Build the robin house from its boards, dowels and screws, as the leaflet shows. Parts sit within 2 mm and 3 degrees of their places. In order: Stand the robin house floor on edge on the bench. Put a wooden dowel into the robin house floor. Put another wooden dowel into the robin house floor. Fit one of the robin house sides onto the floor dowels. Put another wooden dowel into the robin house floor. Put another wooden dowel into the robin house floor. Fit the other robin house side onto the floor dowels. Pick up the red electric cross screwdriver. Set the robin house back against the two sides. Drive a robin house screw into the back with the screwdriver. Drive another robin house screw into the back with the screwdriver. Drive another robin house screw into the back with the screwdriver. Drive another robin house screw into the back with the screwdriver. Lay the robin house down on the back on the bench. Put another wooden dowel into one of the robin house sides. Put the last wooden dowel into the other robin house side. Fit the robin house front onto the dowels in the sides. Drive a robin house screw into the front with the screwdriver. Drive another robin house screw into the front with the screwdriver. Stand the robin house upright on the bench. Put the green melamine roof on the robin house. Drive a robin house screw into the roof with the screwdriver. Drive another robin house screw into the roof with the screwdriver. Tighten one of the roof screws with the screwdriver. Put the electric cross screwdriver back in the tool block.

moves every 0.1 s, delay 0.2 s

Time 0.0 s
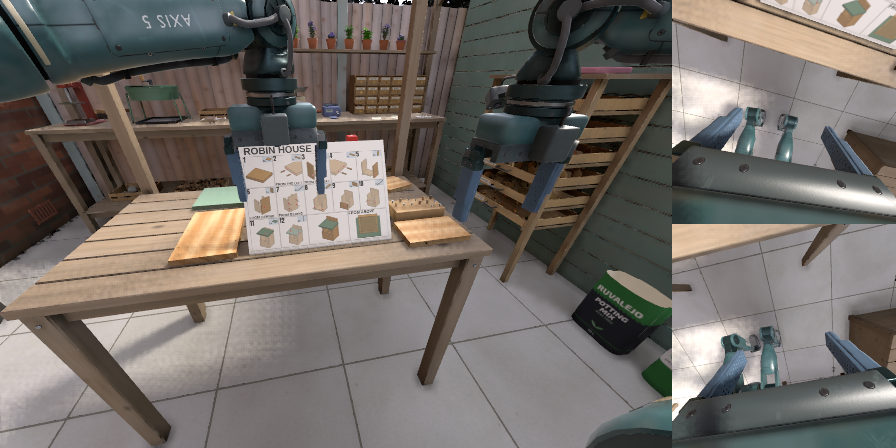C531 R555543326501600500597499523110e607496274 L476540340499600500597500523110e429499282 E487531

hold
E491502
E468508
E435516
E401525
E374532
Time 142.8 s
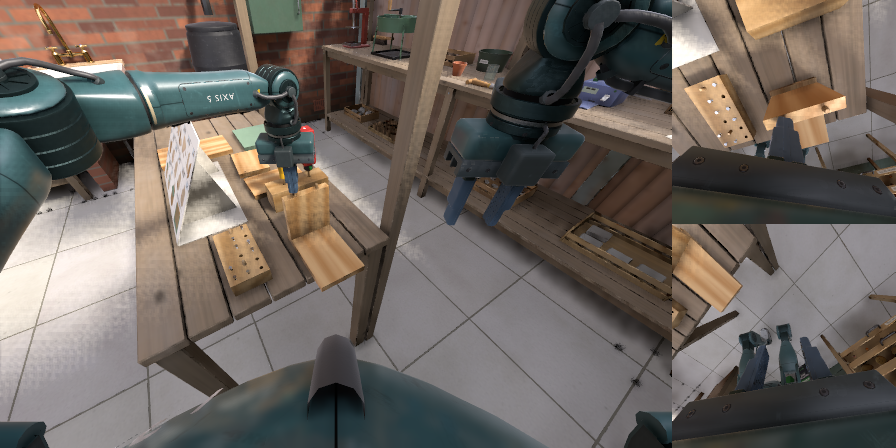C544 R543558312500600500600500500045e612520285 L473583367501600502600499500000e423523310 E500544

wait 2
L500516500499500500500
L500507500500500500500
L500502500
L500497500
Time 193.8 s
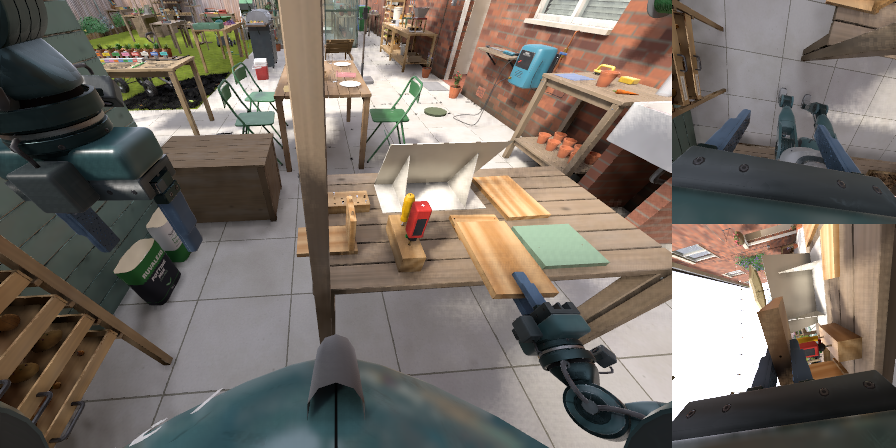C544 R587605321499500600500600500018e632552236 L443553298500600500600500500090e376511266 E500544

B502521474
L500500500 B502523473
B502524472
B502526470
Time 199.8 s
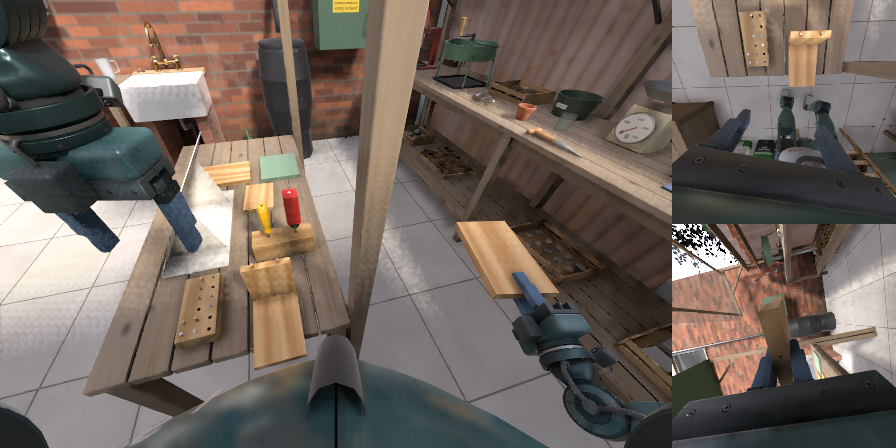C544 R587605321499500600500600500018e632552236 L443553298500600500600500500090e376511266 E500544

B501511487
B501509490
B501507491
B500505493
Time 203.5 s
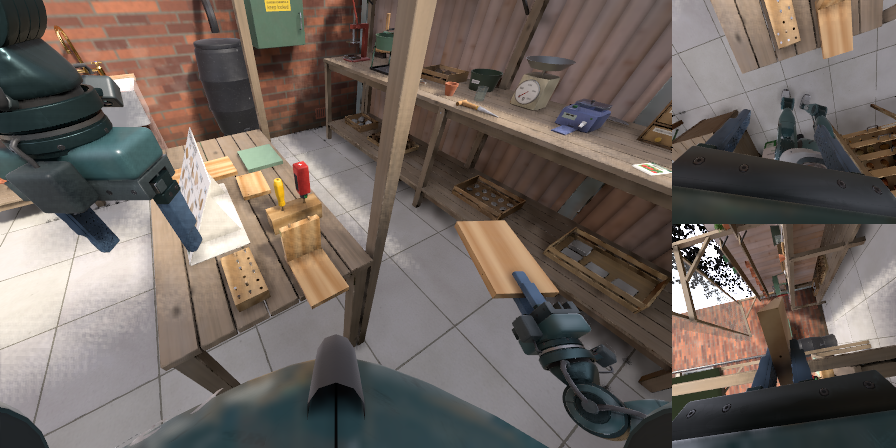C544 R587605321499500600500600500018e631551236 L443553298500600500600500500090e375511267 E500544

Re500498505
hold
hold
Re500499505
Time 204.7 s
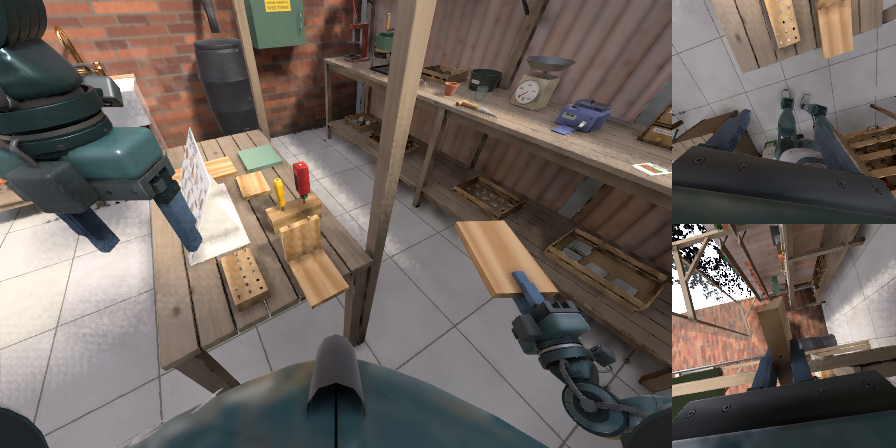C544 R587605322499501600500600499018e631549240 L443553298500600500600500500090e375511267 E500544

R500499525
R501499525
R500499519
R500499513
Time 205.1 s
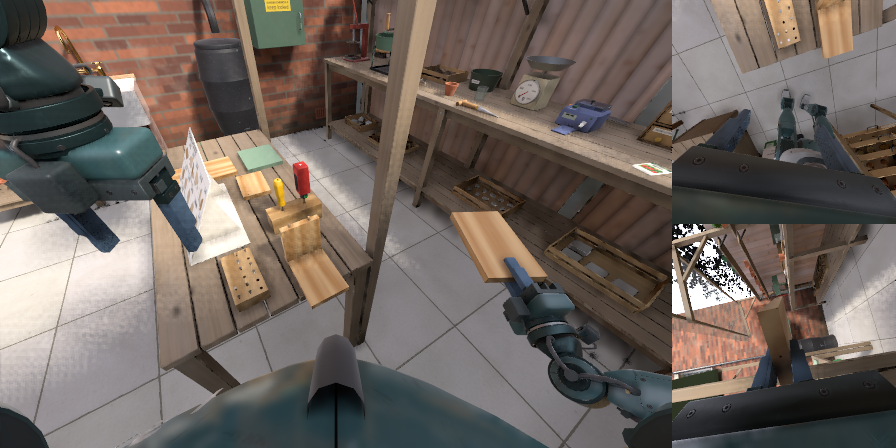C544 R587605331499501600500600499018e631552243 L443553298500600500600500500090e375511267 E500544

R500499506
hold
hold
hold
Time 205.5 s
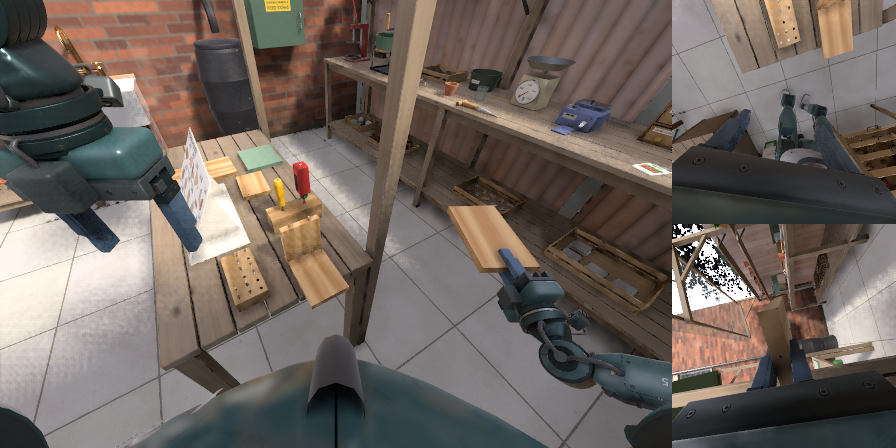C544 R587605336499501600500600499018e630554245 L443553298500600500600500500090e375511267 E500544

B500500499
B500504490
B499511475
B499516466
B499514470
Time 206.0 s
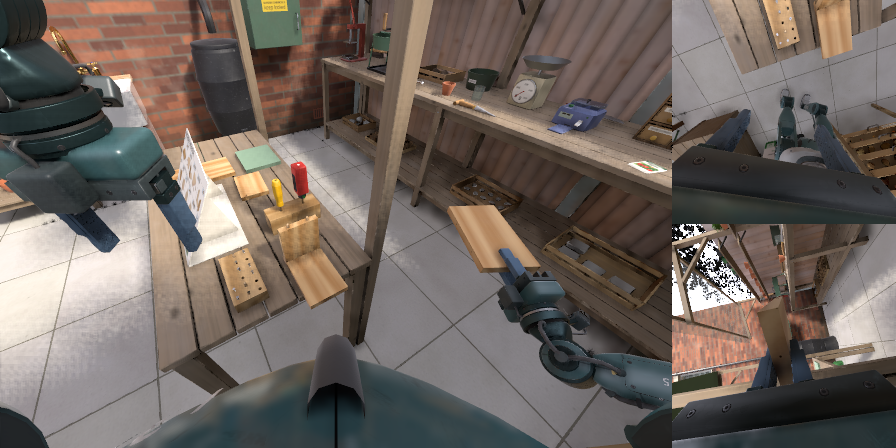C544 R587605336499501600500600499018e630554246 L443553298500600500600500500090e375511266 E500544

B499507485
hold
hold
hold
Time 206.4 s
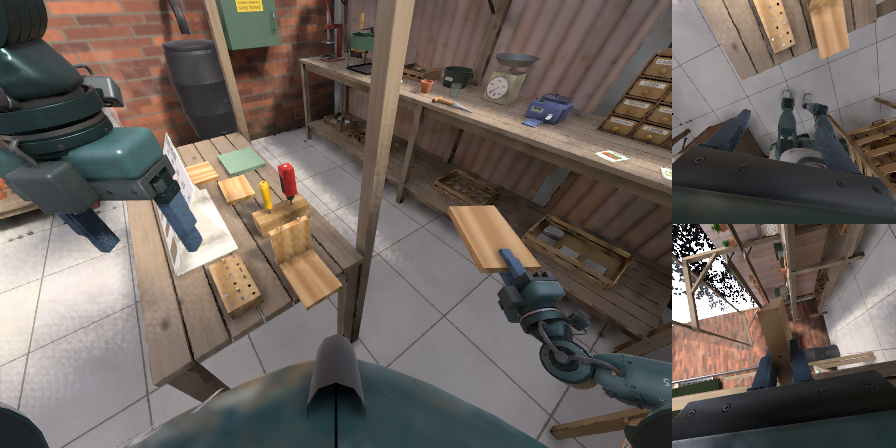C544 R587605335499501600500600499018e630554244 L443553298500600500600500500090e375511267 E500544

hold
hold
hold
R494500499500499501500 L502503505500496500500
R486501497500498501500 L503507511500491500500
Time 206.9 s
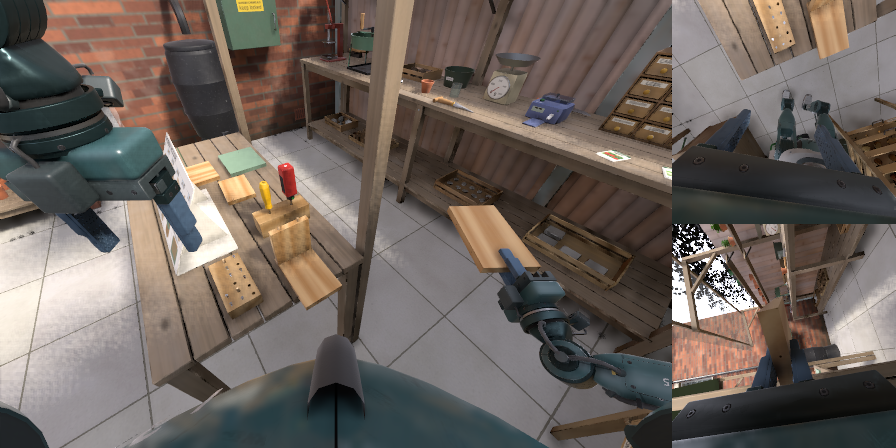C544 R587605336499501600500600499018e630554244 L443553298500600500600500500090e375511267 E500544

R473502495499495502500 L506514521500483500500
R461503493499493503500 L509520529500477500500
R450503492499491504500 L510523535500472500500
R445504490499489504500 L511525538500470500500e517497523
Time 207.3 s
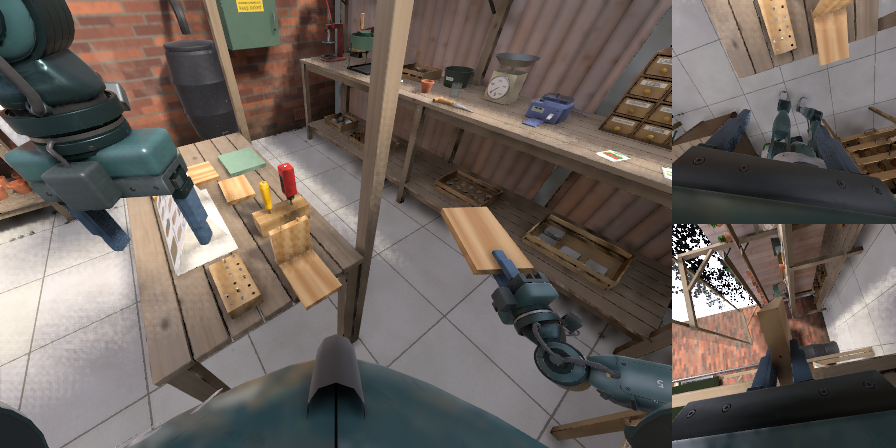C544 R581605334495502600498600498018e630555245 L445556302500600500599500514090e377511270 E500544

R443503490499488504500 L512526540500468500500e520497525
R443503489500488503500 L512527542500467501500e522499526
R444503490500487501500 L512527542500467500500e524503527
R443503489501486500500 L512527542500467500500e524505526
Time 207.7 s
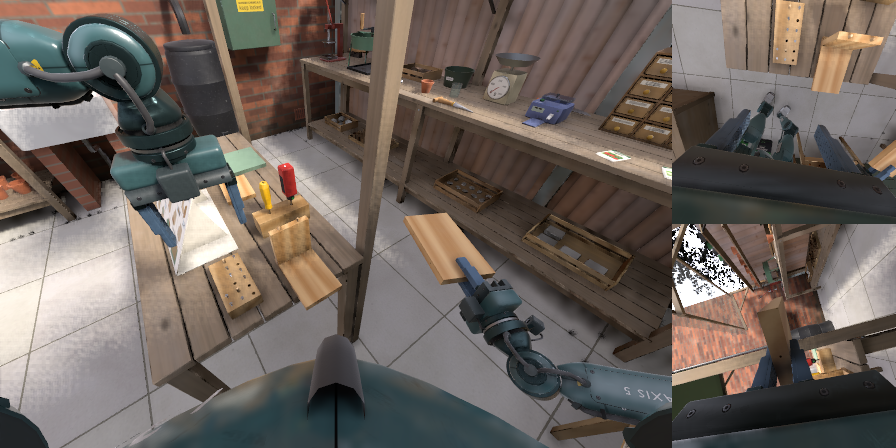C544 R559607330481503598493600495018e627564249 L449566318500600500585500553090e384510280 E500544

R444502489502486499500 L512526541501468500500e525506525
R443503489503485498500 L512527542501467500500e527508525
R447502490504486497500 L512527542501467500500
R453502490504487497500 L512527542500467500500
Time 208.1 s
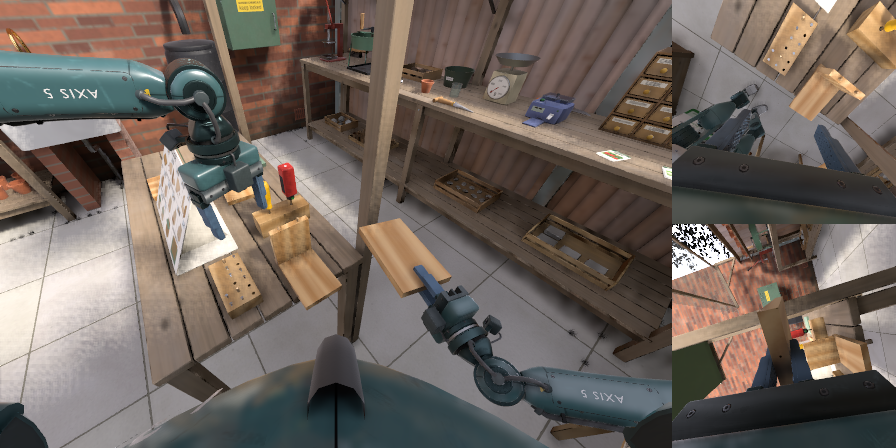C544 R536608325462502592494600495018e621574255 L454578335500600499551501586090e394512291 E500544

R467501493503490497500 L513527542500467500500
R481501496502494498500e493504509 L513527542501467500500
R492500498 L512526541501468501500
R497500499501499500500 L511525540501469501500
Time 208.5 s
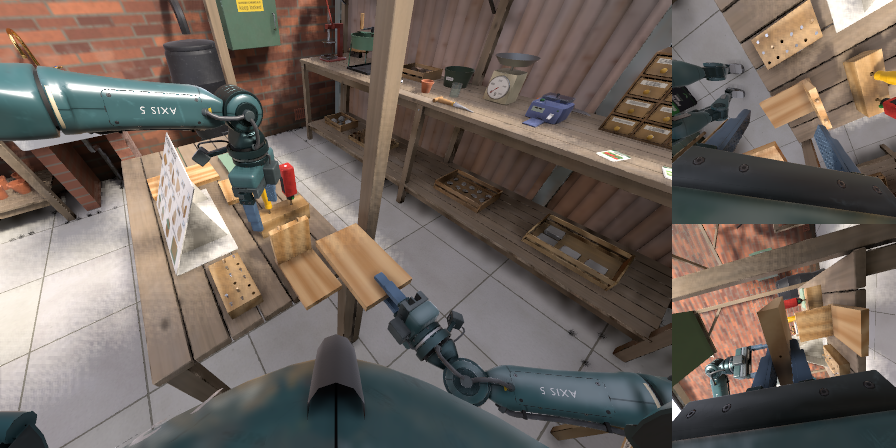C544 R516609321446500584499600499018e615581260 L460589353500600499505501600090e407518302 E500544

L511524537501471500500
R500499500 L511521534501473500500
L508516526501480500500
L505510517501487500500
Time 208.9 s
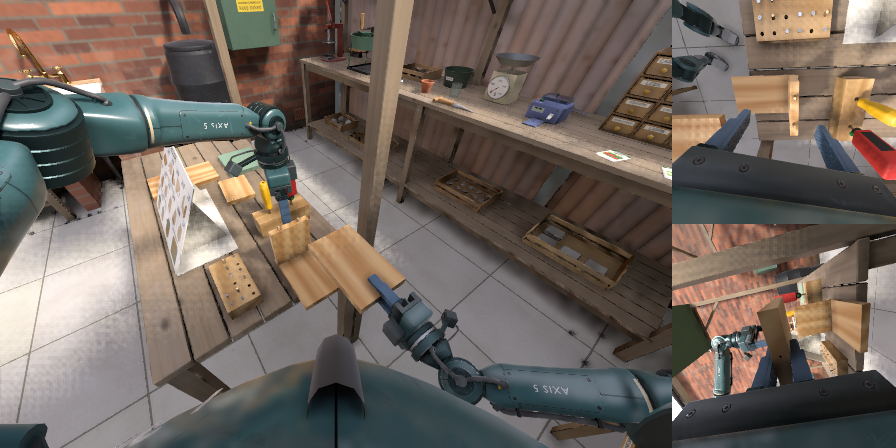C544 R514609321444500583500600500018e614581261 L464600369500600500461500592090e422527309 E500544

L502504508
L501501502500498500500
hold
hold
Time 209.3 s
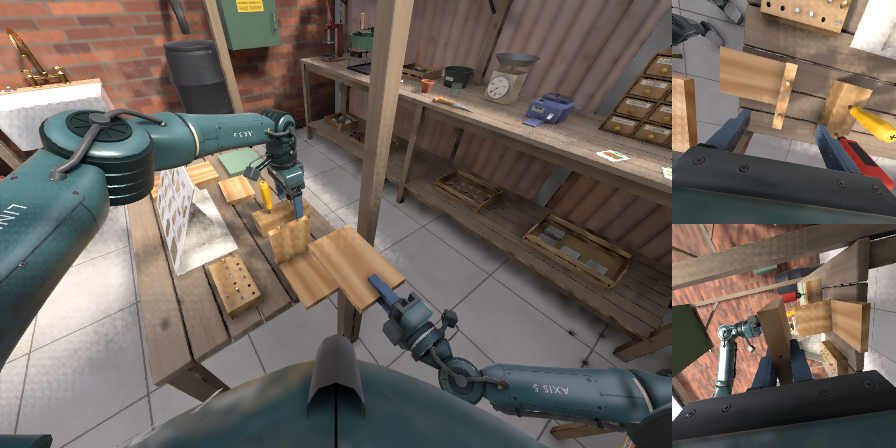C544 R514609321444500583500600500018e614581261 L467605377500600500442500582090e432534312 E500544

hold
R496500503
R491500508500500501500
R483499515
